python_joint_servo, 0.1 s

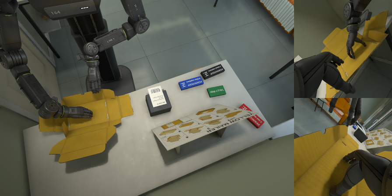R joints 16 27 -38 76 72 -61 -80, 412 -128 773, 2 3 -100, 1 100 3, 81, tips 13 -9 103, 18 89 104, 3 90 105, -11 90 102, -23 88 86. L joints -4 20 -68 113 -42 -69 67, 292 -21 851, 23 -4 -97, -96 17 -24, 71, tips 13 2 105, 17 -81 107, 3 -83 105, -11 -83 102, -24 -84 88. Torso joints 852. Base. Camera 792 156 1740, -37 9 -92, 23 97 0
right.servo_j([0.275, 0.478, -0.668, 1.323, 1.250, -1.063, -1.388])
right.gripper.move(0.081)
right.move_thumb(0.013, -0.009, 0.103)
right.move_index(0.018, 0.089, 0.104)
right.move_middle(0.003, 0.090, 0.105)
right.move_ring(-0.011, 0.090, 0.102)
right.move_little(-0.023, 0.088, 0.086)
left.servo_j([-0.076, 0.346, -1.190, 1.968, -0.740, -1.198, 1.174])
left.gripper.move(0.071)
left.move_thumb(0.013, 0.002, 0.105)
left.move_index(0.017, -0.081, 0.107)
left.move_middle(0.003, -0.083, 0.105)
left.move_ring(-0.011, -0.083, 0.102)
left.move_little(-0.024, -0.084, 0.088)
torso.move(0.852)
base.move(0.000, 0.000, 0.000)

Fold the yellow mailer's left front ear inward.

right.servo_j([0.282, 0.468, -0.684, 1.296, 1.224, -1.063, -1.379])
right.gripper.move(0.071)
right.move_thumb(0.013, -0.006, 0.104)
right.move_index(0.018, 0.086, 0.105)
right.move_middle(0.003, 0.086, 0.105)
right.move_ring(-0.011, 0.091, 0.102)
left.servo_j([-0.046, 0.256, -1.174, 1.807, -0.781, -1.150, 1.238])
left.gripper.move(0.064)
left.move_thumb(0.012, -0.001, 0.105)
left.move_index(0.017, -0.077, 0.105)
left.move_middle(0.003, -0.078, 0.105)
left.move_ring(-0.011, -0.078, 0.102)
left.move_little(-0.023, -0.081, 0.090)
